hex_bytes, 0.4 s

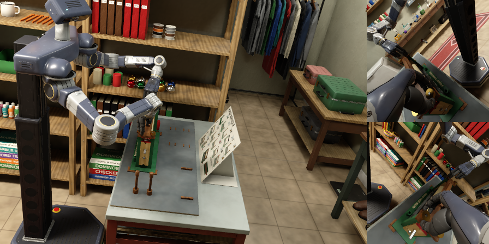R -83 881 1546, 0 100 0, -26 0 97, 23, tips 15 27 125, 24 65 126, 7 65 125, -10 40 66, -21 39 60. L -83 881 1896, 0 100 0, 26 0 97, 22, tips 15 -28 125, 24 -65 125, 6 -64 126, -10 -40 66, -21 -39 59. Base. Camera 1114, 7 46 89, 99 -14 0

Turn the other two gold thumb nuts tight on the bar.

7FE8067F97FD7EC838F4F82597078F7EA77E7D07F27547C78008007D980A8007D8808805806802802835F7382B67274E7E68EC7B17F78E17B28018017B87FA8007DA800800800
